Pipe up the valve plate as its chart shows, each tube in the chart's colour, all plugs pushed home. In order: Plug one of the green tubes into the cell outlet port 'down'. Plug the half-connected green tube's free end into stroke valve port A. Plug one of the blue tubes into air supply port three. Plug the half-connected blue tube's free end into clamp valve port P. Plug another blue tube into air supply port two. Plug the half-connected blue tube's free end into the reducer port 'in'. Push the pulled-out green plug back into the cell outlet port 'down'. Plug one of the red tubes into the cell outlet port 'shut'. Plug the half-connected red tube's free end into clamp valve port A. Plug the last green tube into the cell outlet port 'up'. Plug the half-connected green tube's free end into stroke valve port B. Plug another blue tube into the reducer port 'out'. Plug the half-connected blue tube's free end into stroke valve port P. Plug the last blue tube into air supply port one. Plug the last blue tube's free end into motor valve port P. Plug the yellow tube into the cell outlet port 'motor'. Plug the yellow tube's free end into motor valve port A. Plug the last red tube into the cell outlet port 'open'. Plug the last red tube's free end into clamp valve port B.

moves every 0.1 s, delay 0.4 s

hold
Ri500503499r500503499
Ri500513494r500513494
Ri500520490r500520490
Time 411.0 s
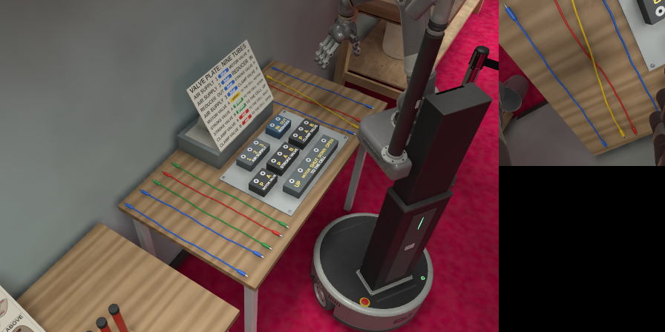C547 R599795684500600500407500462152t500408676i530590678m500590678r470590678e630679604

Ri500528482r500528482
Ri500522485r500522485
Ri500515489r500515489
Ri500508494r500508494
hold
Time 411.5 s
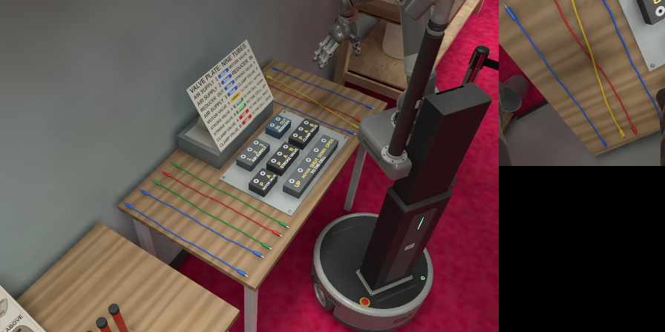C547 R599795684500600500407500462152t500408676i530609669m500590678r470609669e630679604

hold
B498500504
B493500515
B485500529
B478499543
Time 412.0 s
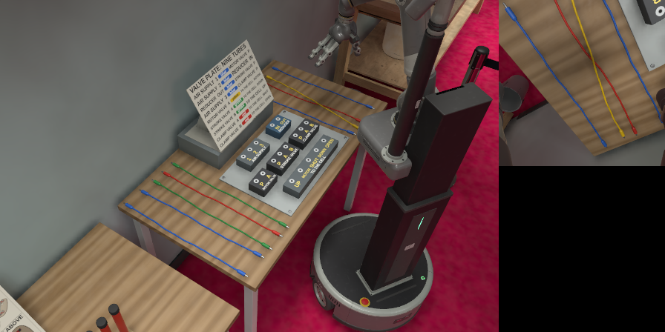C547 R599795684500600500407500462152t500407676i530624658m500590678r470624658e630679604

R499499497 B473499555
B469498563
B466498569
B465498571
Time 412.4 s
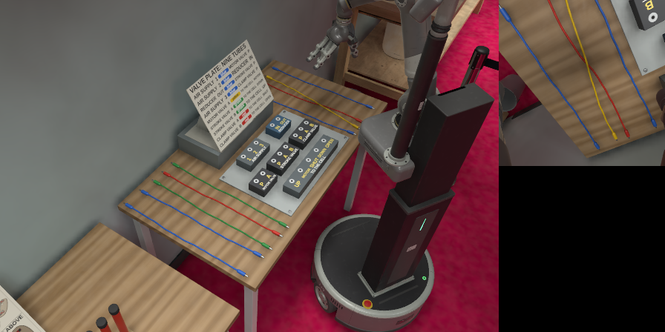C547 R593796677500600500410500457152t500407676i530624658m500590678r470624658e629679596

B465498570
B466498567
B470498561
B475498551
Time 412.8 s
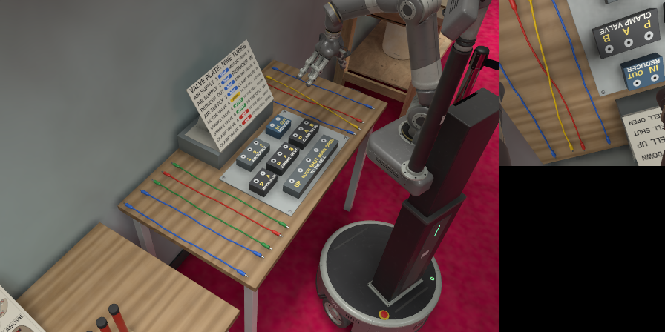C547 R579796649500600500420500440152t500407676i530624658m500590678r470624658e630679576

B480499537
B487499523
R501500502 B495500511
R500501503
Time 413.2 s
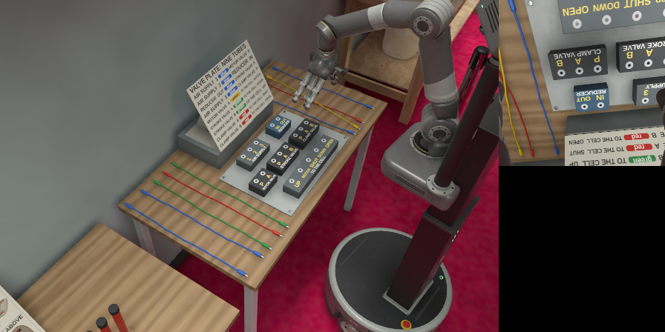C547 R570795618500600500434500425152t500407676i530624658m500590678r470624658e635679559

hold
hold
hold
hold
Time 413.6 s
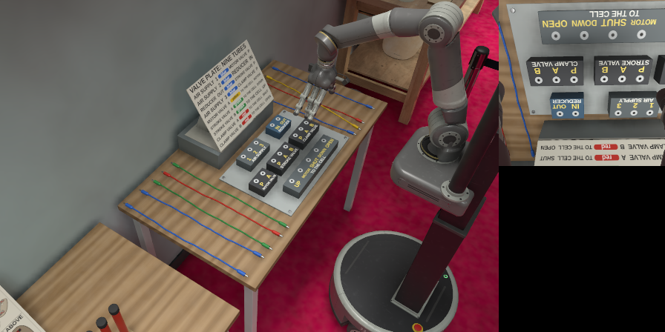C547 R569795609500600500439500421152t500407676i530624658m500590678r470624658e637679555

hold
hold
hold
R499504488500507500500t500507500m500493500
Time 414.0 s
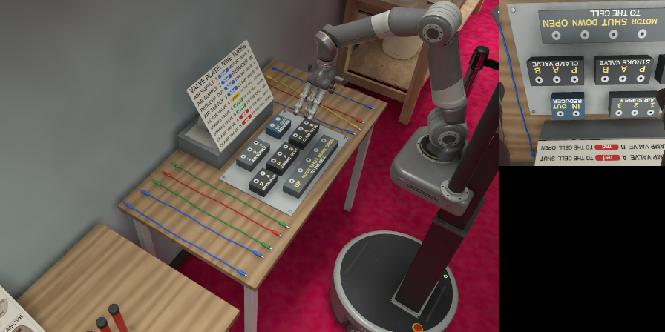C547 R569796609500600500439500421152t500407676i530624658m500590678r470624658e637679555

R498509476500516501500t500512500m500488500
R498512467501523501500t500511500m500489500
R497514463501527501500t500510499m500490499
R497514463501528501500t500508499m500489499
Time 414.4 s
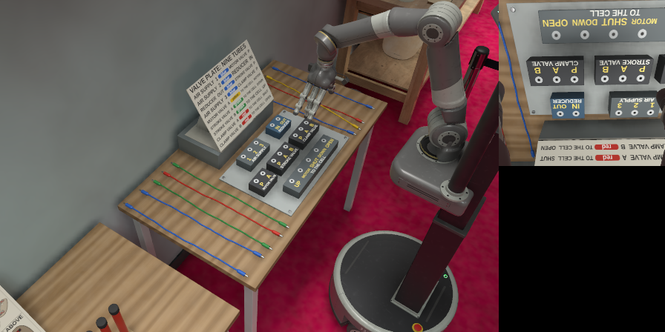C547 R569796609500600500437500422152t500407676i530624658m500590678r470624658e637678555

R497513464501529500500t500507500m500489500
R498512465501529500500t500506500m500488500
R497513466501529501500t500507500m500487500
R497513468501529501500t500507500m500488500
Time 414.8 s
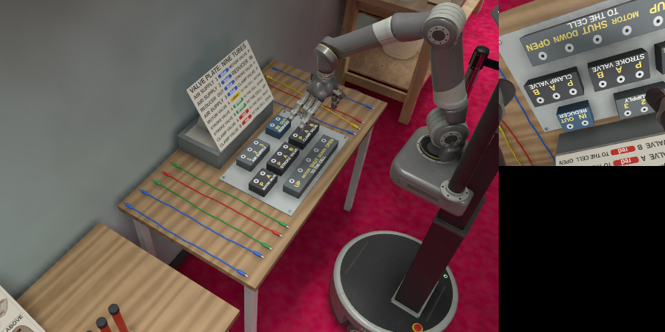C547 R568802594499600502414500450131t500421676i530624658m500575678r470624658e639677550

R496512469501529500500t500508500m500488500
R495511469501529500500t500508500m500488500
R493512470501530500500t500509500m500488496e489505483
R492512471501530500500t500509499m500488490e485507481
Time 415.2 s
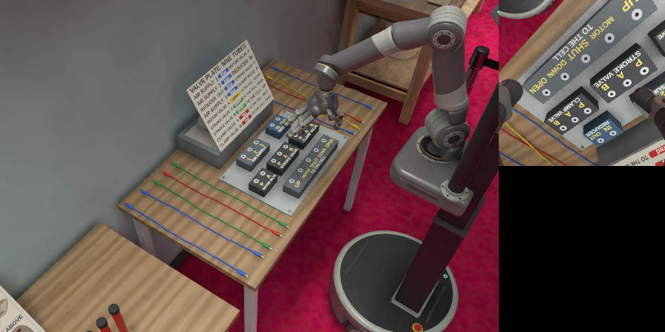C547 R566807579500600504400500493109t500429676i530624658m500560678r470624658e638678545

R490512472501529500500t500510500m500487484
R489512473500529500500t500510500m500488486
R488512474500529499500t500510500m500489491
R487513474501529499500t500510496m500490496
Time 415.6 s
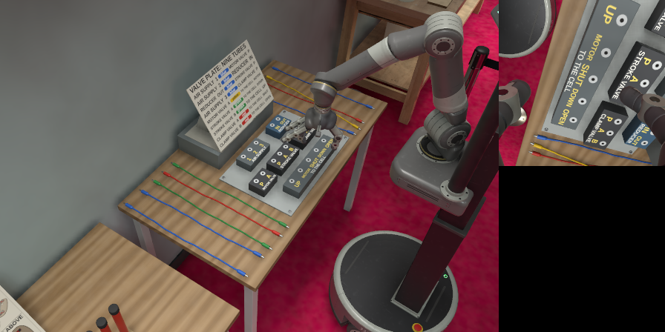C547 R564813566502600506408500538086t500437676i530624658m500546676r470624658e632680538

R485513474501529500500t500512490m500490499
R483513475500529500500t500512486m500489500
R482513477500529499500t500512485m500495500
R480513477500529499500t500511490m500495500
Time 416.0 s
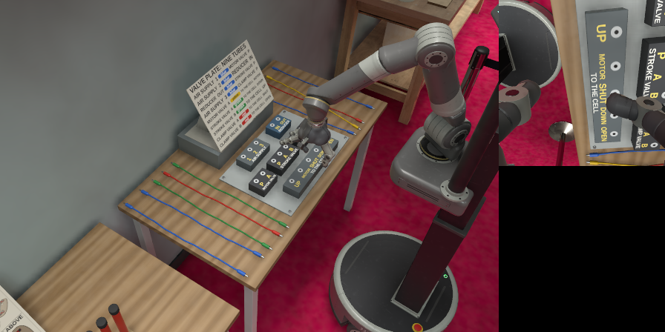C547 R558818554507600505434500575060t500448676i530624658m500531661r470624658e624685529

R478513476500528499500t500508495e480521477
R477514477500528499500t500506498
R476514477500529500500t500505500
R474515477499529500500t500507500
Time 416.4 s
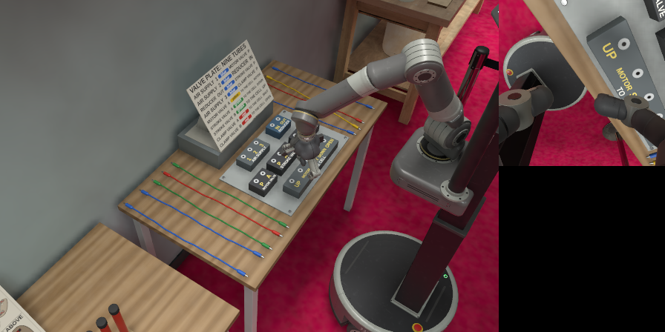C547 R551824543510599503474500597034t500463661i530624658m500521660r470624658e615692520

R474515477499528500500
R474515477499526499500t500506500
R476513478499522500500t500505500
R481511483500514501500t500501500
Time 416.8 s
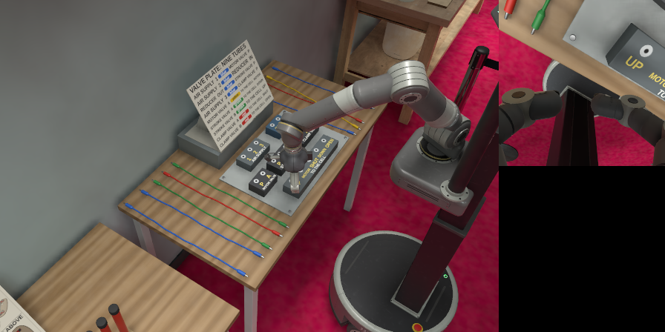C547 R540830532512599498519499598025t500471658i530624658m500519660r470624658e606703511

R486508488500506501500t500502499i500499500m500495498r500499500
R493504493t500502500i500501499m500500501r500501499
R498501498t500503499i500501499m500496498r500501499
R500500500499500500500t500502500m500502501
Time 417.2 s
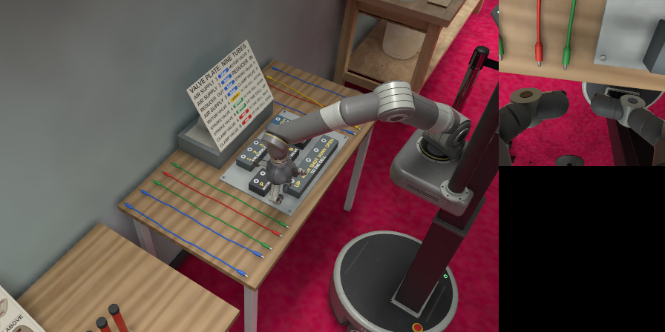C547 R529837522512599493553499585018t500477658i530624658m500518660r470624658e599714506

Rt500501500i500504496r500504496
R500500501i500504496r500504496
hold
Ri500505496m500501500r500505496
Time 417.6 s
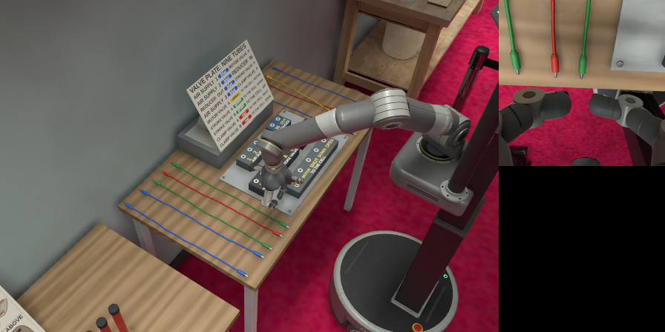C547 R526838519512599493556500583014t500479657i530621660m500516659r470621660e598716505

R501499501
Ri500503497r500503497
hold
hold
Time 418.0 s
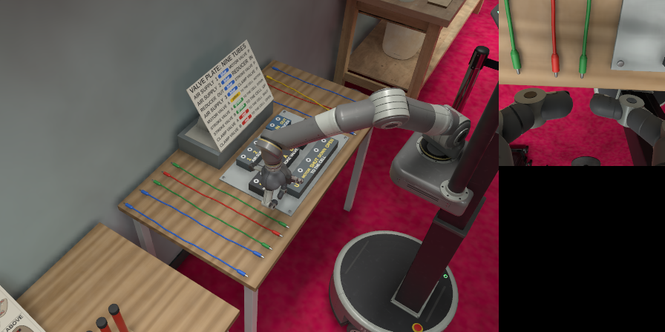C547 R526838519512599492556500583015t500479658i530622660m500518660r470622660e598715506

R501513500501505501500
R503526500502510502500
R504533499503514503500
R503535499503517504500
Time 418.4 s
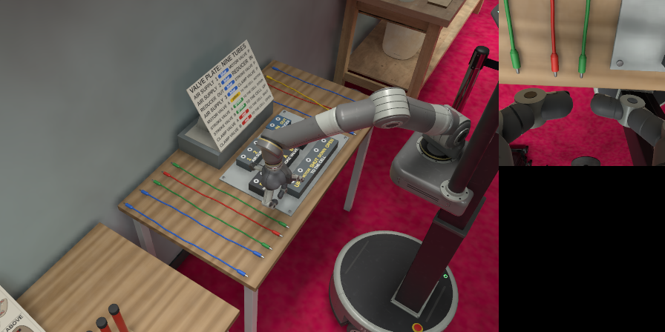C547 R526838520512599492556500583016t500479658i530625657m500518660r470625657e598715506

R504537500503518503500
R504537500503517503500
R502536499503514503500
R501533499503511502500e496525486
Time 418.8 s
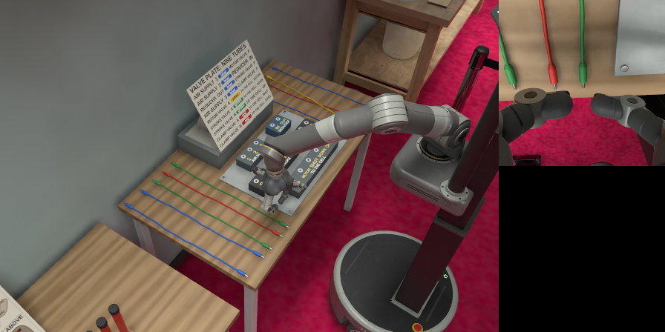C547 R527850519508599494569499572016t500479658i530625657m500518660r470625657e596721501

R501526500e496520491
R500518500
R500509500500500501500
Ri500498502
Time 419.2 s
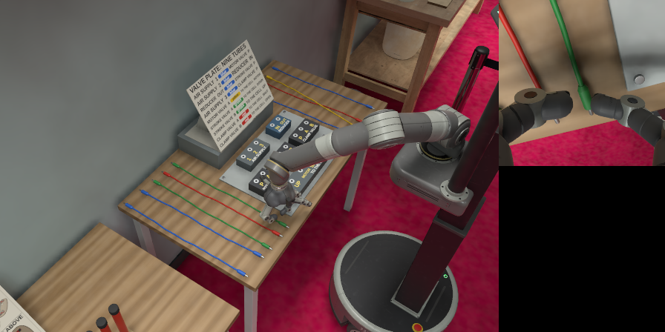C547 R528866519503600497584499554016t500479658i530625657m500518660r470625657e594732494

Ri500497503
Rt500499501i500496504
hold
R502501501t500499502
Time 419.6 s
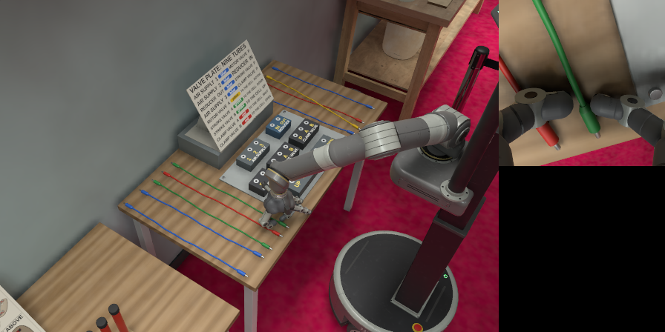C547 R528872519503600499586498551015t500480657i530627654m500518660r470625657e593736493

R502499501t500503502m500497501
R502499500t500505501i500498502m500495501
Ri500499501m500495500
Rt500505499m500494499
Rt500504499m500499499
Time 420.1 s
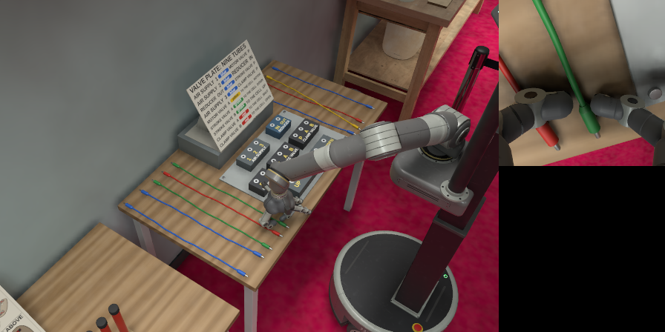C547 R528871519503600499586498551016t500479658i530626656m500518660r470625657e594735493

Rt500504500
Rt500504500m500501500
Rt500504499
Rt500505499
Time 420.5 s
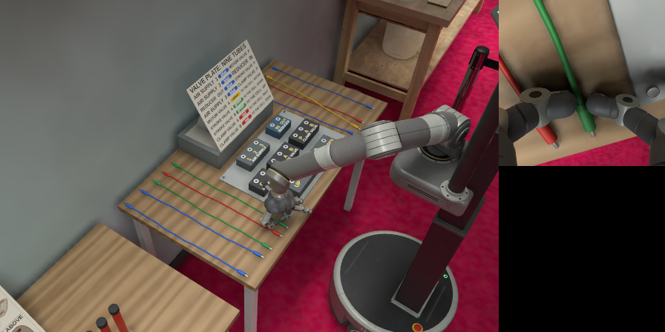C547 R528871519503600499586498551006t500484658i530626656m500513660r470625657e594735493

Rt500505499
hold
Rt500504500
Rt500503498i500498502m500493497r500498501
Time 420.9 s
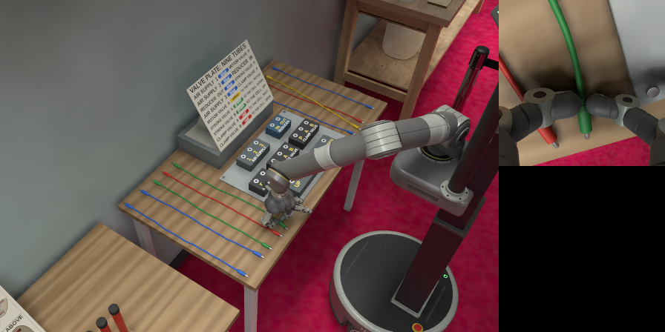C547 R528871519503600499586498551004t500487658i530626656m500514660r470625657e594735493

Rt500509493i500495504m500483490r500493506
Rt500515488i500491507m500473482r500493506
Rt500516487i500491507m500473481r500492506
Rt500515489i500493506m500475483r500492506
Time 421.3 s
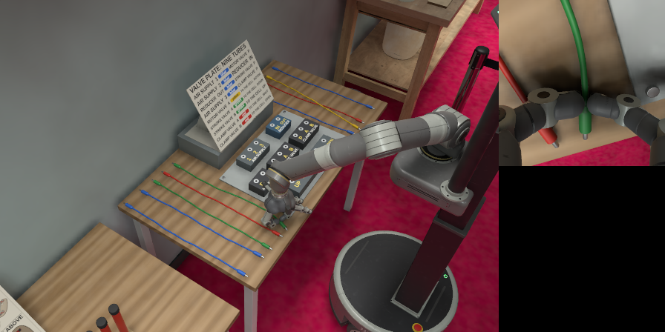C547 R528871519503600498586498551002t500490659i530626656m500515661r470625657e594735493

Rt500517488i500493506r500492506
Ri500492506r500492505
Ri500493506r500492505
Ri500492506r500492505
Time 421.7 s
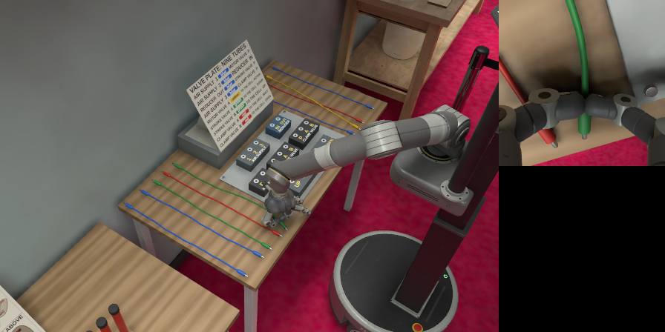C547 R529871519503600499586498551000t500491658i530624657m500512659r470616663e594735493

Rr500492505
Ri500492506r500492505
R499499499r500492505
R498487498i500492506r500492505
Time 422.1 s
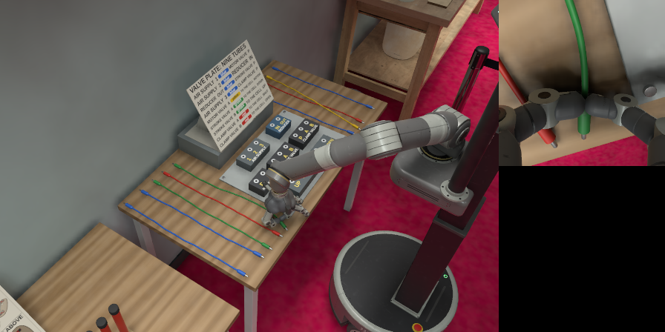C547 R529871519503600499586497551000t500491658i530623658m500512659r470610667e594735493

R498471496i500492506r500492505
R498455492499497501500t500516489i500492505m500475484r500492504
R497445487499494501500t500513491i500492505m500479487r500493503
R496443483500491500500t500515490i500492505m500477486
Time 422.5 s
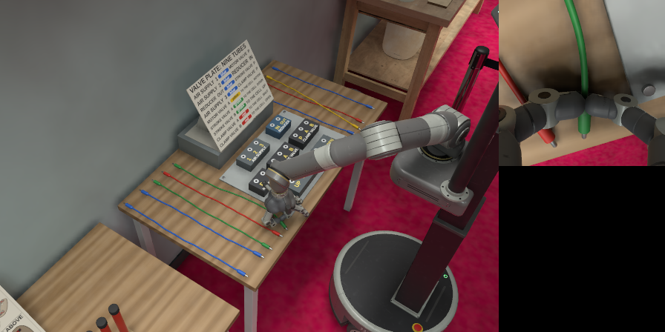C547 R529870519504600499586497551000t500491658i530619661m500512659r470606670e594733493

R495443479500488500500t500516488i500492505m500474483r500497501
R494443477501485500500t500517488i500493504m500473482
R494443476501484500500t500517487i500493504
R494443475501484500500i500493504
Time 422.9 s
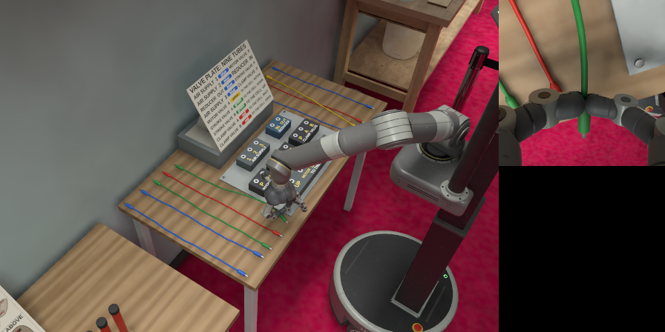C547 R527850515502600498582500557000t500491658i530609668m500512659r470596675e603719493

R494443475501484501500i500494503
R494443475502483501500i500495503e516484503
R495443478502482502500e515486503
R499443485502482503500
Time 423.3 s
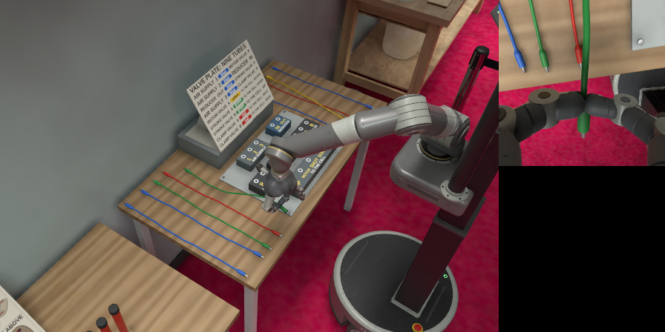C547 R525824505501600499568500573000t500491658i530601673m500512659r470595676e612708495

R504445498502481503500
R514463522501481504500
R522485544501481505500
R525503554501481506500
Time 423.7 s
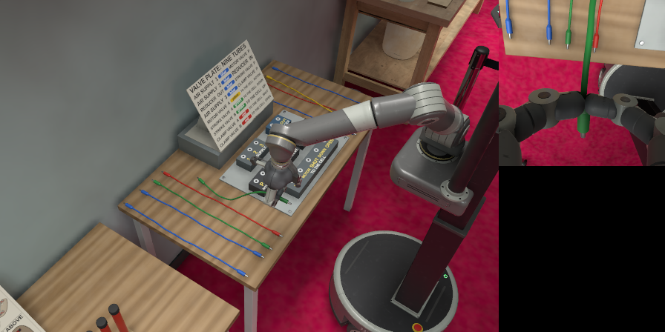C547 R522799495498600502546500589000t500491658i530595676m500512659r470595676e620700497

R524512555501481507500
R524516555501481507500t500518487
R524516555500481508500
R524516555499482509500
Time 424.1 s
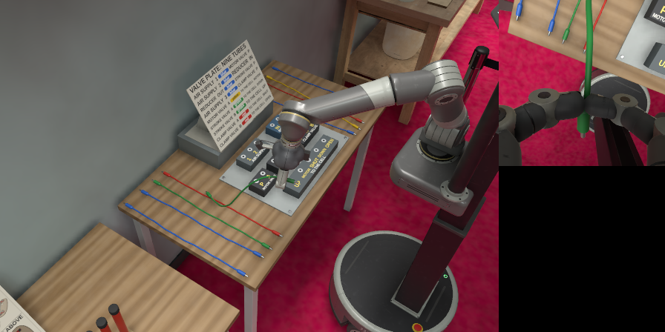C547 R529787507489599502518500598000t500491658i530595677m500512659r470595676e632686511

R524516554499482509500
R521514546499485508500
R517512538498488507500
R515510535498489507500
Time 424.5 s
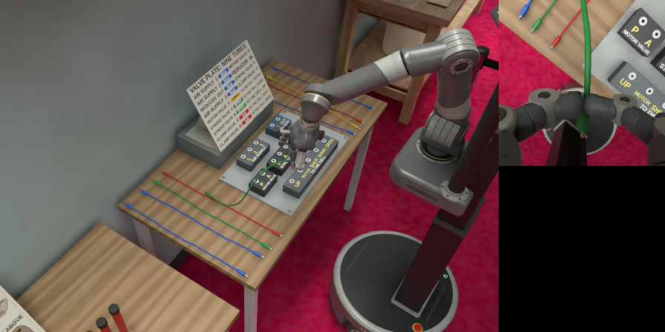C547 R540794531477597497488501599000t500491658i530595677m500512659r470595676e643677530

R514510534498489507500
R514510533497489506500
R513510531497490505500
R512510531497490506500
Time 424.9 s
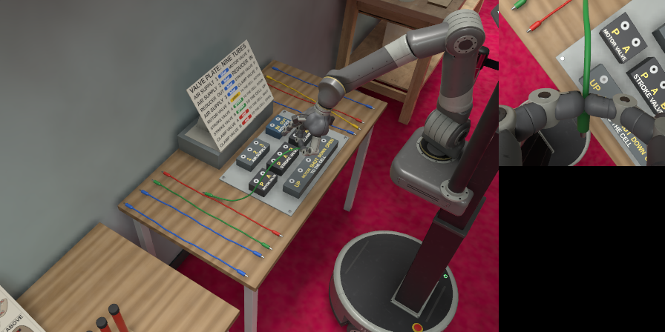C547 R548800550467594488466500594000t500491659i530595677m500512659r470595676e648675541

R514511531496490506500m500473482e480505507
R514512532496490507500
R513512533496490507500
R513517534495490506500
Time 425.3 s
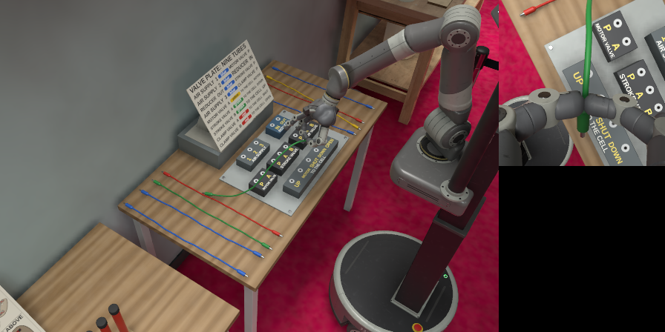C547 R554804564461589478451500587000t500490659i530595677m500511659r470595676e645676546

R514524535494489507500
R514529534493488507500t500519486
R512535529493488507500
R510541523493489507500
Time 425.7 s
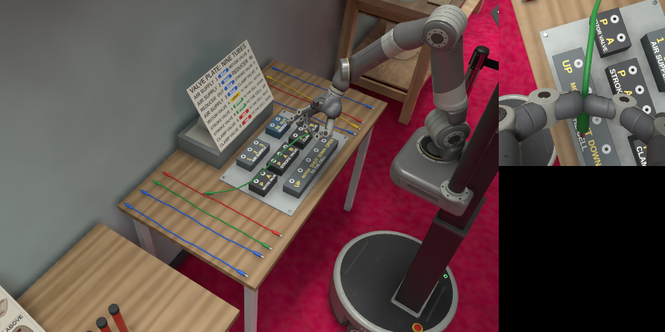C547 R560809578456583466439500579000t500490659i530595677m500511659r470595676e632680552

R506544516492490506500e464545550
R503545509493490506500e470547545
R502539504495493504500
R501528501497497502500
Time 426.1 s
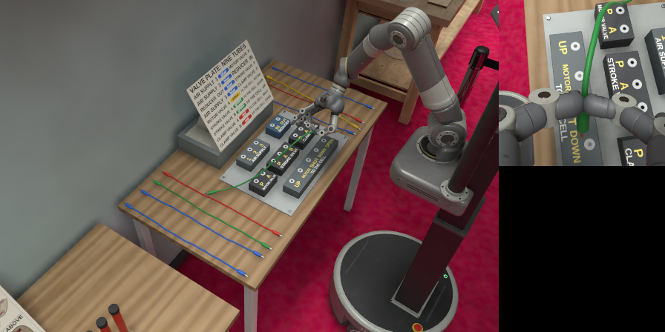C547 R566823591456574450425500566000t500490659i530595677m500511659r470595676e613695573

R501515500
hold
R500500499t500517487i500499500m500476484
R500500499t500514490i500497501m500480488r500496502
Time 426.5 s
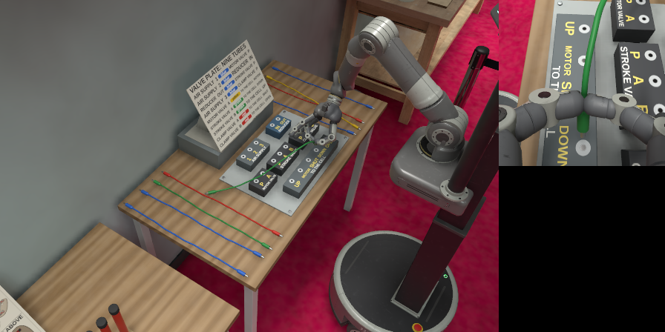C547 R567841595458566437417501556000t500490659i530595677m500511659r470595676e603712588

Rt500511492i500495502m500485492r500494502
Rt500510493i500498501m500487493r500497501
Ri500500499r500501500
Ri500502499
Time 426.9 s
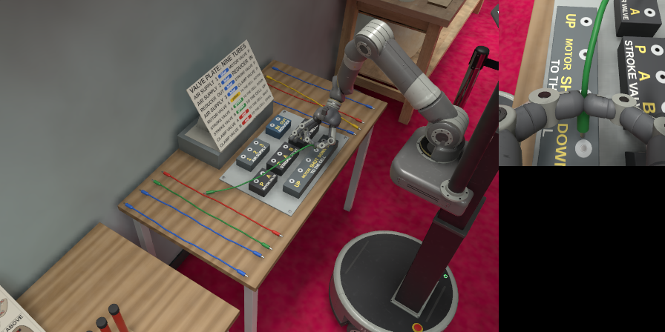C547 R567844595458565437417500556000t500490659i530594677m500511659r470595676e603713589

Rt500510493i500503499m500487493r500503499
Ri500504499m500488493r500503499
Ri500503499r500503498
Rm500487493
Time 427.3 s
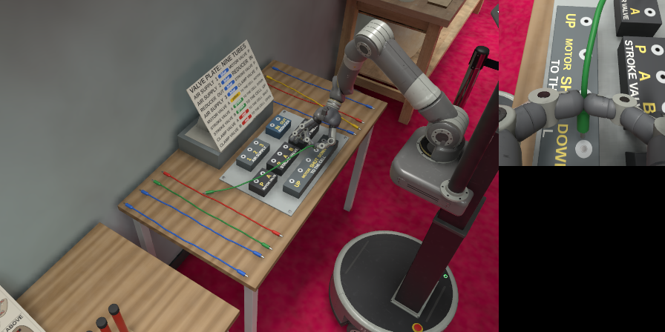C547 R567844595458565437417500556000t500490660i530591677m500511660r470592677e603713589

Rr500501499
Rm500488494r500501500
Rt500508494i500502499m500490495r500502499
Ri500504498m500491496r500504498
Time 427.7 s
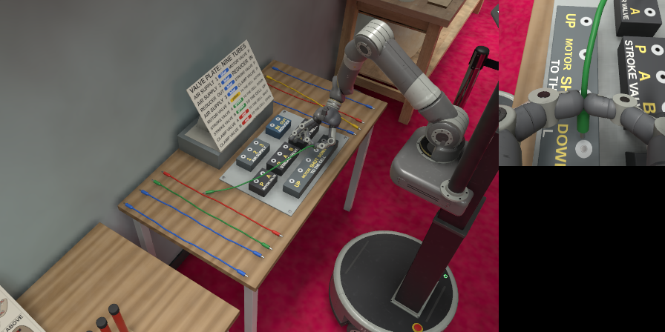C547 R567844595458565437417500556000t500490660i530595676m500512660r470595676e603713589

Rt500507495i500506497m500492496r500506497
Rt500505496i500509495m500495497r500509496
Ri500510494r500510495
Ri500509494r500509495
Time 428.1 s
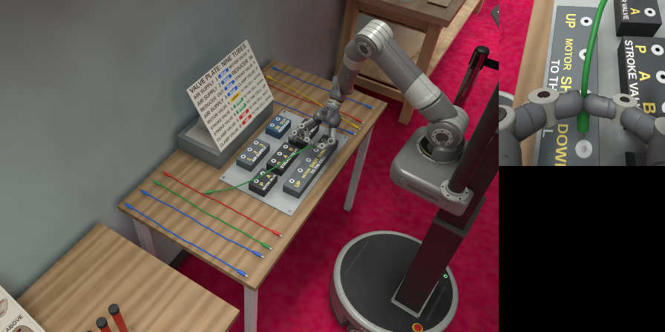C547 R567844595458565437417500556000t500490660i530596676m500512660r470597675e603713589

Ri500507496r500506496
R500501500i500505497m500494498r500504497
R502506504499500501500r500503498
R503511508497500502500i500502499
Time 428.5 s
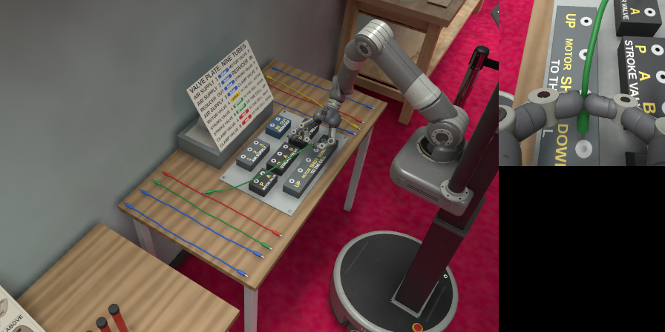C547 R567844595458565437417500556000t500490660i530606670m500512660r470607670e603713589

R503513508497500502500
R503512506
R503510503500500501500
R501509502
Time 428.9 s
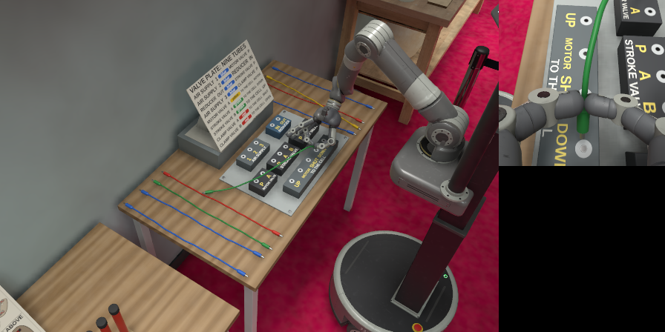C547 R568845596457564437417500556000t500490660i530612667m500512660r470612667e602716592

R501507502
R502505503
R504501506i500500499r500501499
R506498510i500501499r500502499
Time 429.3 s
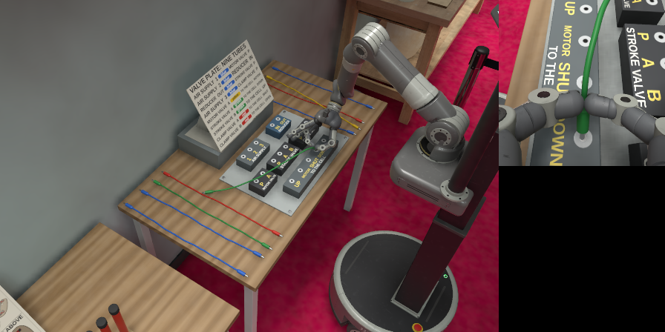C547 R569850598456562435417500556000t500490660i530613666m500512660r470613666e602721597

R507497512i500502498r500502498
R507499512i500503498r500502498
R506501511
R506503511t500505497m500494497r500502499e499504502
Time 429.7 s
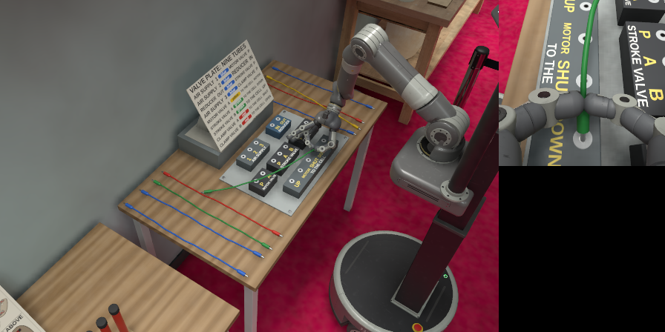C547 R569851598456562435417500556000t500490659i530613666m500511660r470613666e602721597

R506504510r500501500e499505503
R506505508t500506497i500499501m500493497r500499501
R503505506i500498501m500492496
R502505503t500507496i500498502m500491496
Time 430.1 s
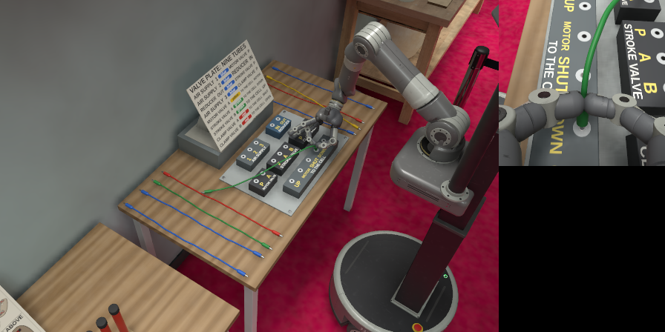C547 R570849601455562435417499556000t500490659i530616664m500511660r470615664e603720598

Ri500498502m500490495r500498501
Ri500498502m500489495
Rt500508495r500498502
Ri500499500m500488494r500498501
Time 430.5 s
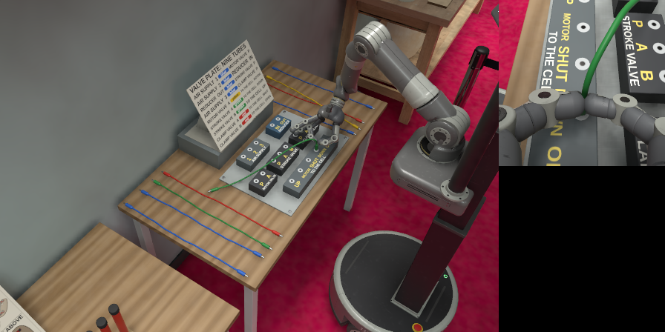C547 R573849605455562435417499556000t500491658i530615665m500512660r470615665e604721600

Rt500509495m500487494r500497502
Ri500499501m500487493
Rt500510494i500497502m500486492r500498501
R500504499m500485492r500498501
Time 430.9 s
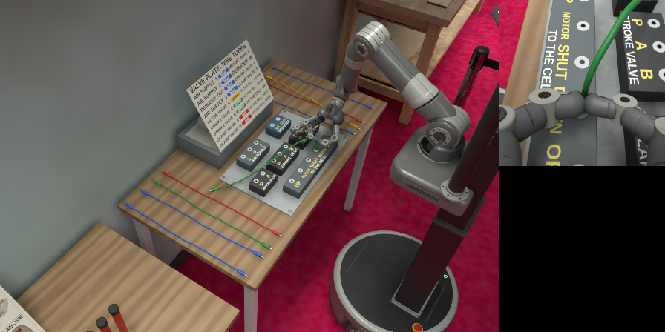C547 R573849605456562435417499556000t500491658i530613667m500512660r470613666e604721600

R500505499i500498501r500498502
R500507499t500511493i500497501m500484491r500498501
R500508499i500497501m500483491r500498502
R500509499i500497502m500482490r500497501
